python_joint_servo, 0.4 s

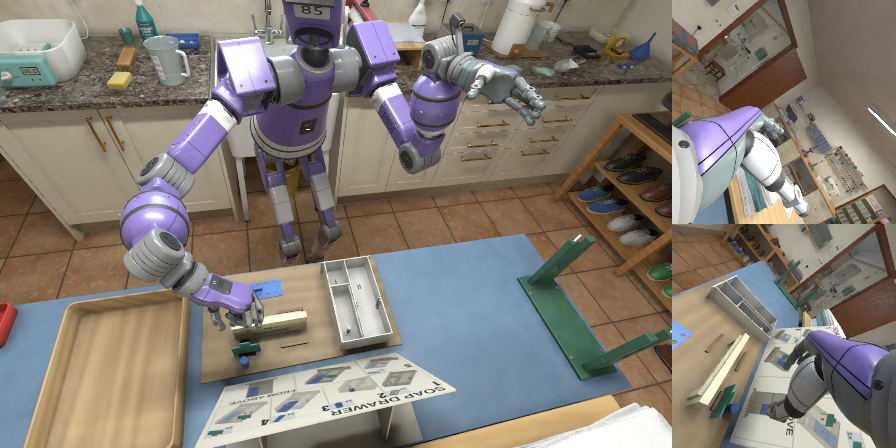R joints 77 56 -25 70 90 -80 -74, 586 -399 199, 30 -7 -95, 39 92 5, 37, tips 15 10 124, 16 82 125, 6 43 74, -10 40 66. L joints 85 4 -5 127 3 -95 99, 563 140 565, 78 -63 3, -63 -78 2, 96, tips 15 12 123, 21 -106 124, 4 -106 125, -13 -107 122. Torso joints 432. Base. Camera 897 -399 863, -54 35 -77, 46 88 7
right.servo_j([1.346, 0.976, -0.438, 1.219, 1.578, -1.398, -1.286])
right.gripper.move(0.037)
right.move_thumb(0.015, 0.010, 0.124)
right.move_index(0.016, 0.082, 0.125)
right.move_middle(0.006, 0.043, 0.074)
right.move_ring(-0.010, 0.040, 0.066)
left.servo_j([1.478, 0.078, -0.091, 2.218, 0.052, -1.657, 1.725])
left.gripper.move(0.096)
left.move_thumb(0.015, 0.012, 0.123)
left.move_index(0.021, -0.106, 0.124)
left.move_middle(0.004, -0.106, 0.125)
left.move_ring(-0.013, -0.107, 0.122)
torso.move(0.432)
base.move(0.000, 0.000, 0.000)

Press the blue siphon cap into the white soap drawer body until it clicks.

right.servo_j([1.295, 0.896, -0.446, 1.067, 1.552, -1.318, -1.434])
right.gripper.move(0.019)
right.move_thumb(0.015, 0.022, 0.124)
right.move_index(0.016, 0.070, 0.125)
right.move_ring(-0.010, 0.041, 0.066)
